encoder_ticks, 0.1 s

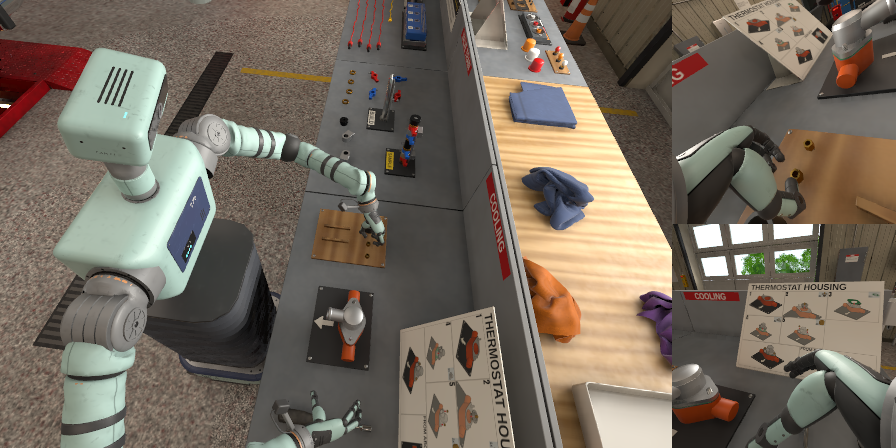R joints 8 65 -4 113 -112 51 -153, 470 -293 955, 7 70 -71, 100 -10 0, 81, tips 13 -10 103, 18 89 104, 3 90 105. L joints 37 44 -29 92 85 -72 21, 528 186 850, -12 -17 -98, -82 57 0, 14, tips 14 -20 91, 14 -58 92, 6 -36 62. Torso joints 257. Base. Camera 449 -365 1758, -4 55 -83, 99 12 4
2138,2792,2008,3334,778,2625,306,81,13,-10,103,18,89,104,3,90,105,2470,2552,1720,3099,3016,1227,2281,14,14,-20,91,14,-58,92,6,-36,62,257,0,0,2048

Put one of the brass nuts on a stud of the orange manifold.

2138,2792,2008,3334,778,2625,306,81,13,-10,103,18,89,104,3,90,105,2455,2545,1716,3110,2963,1245,2332,14,14,-20,91,14,-57,92,6,-36,63,257,0,0,2048
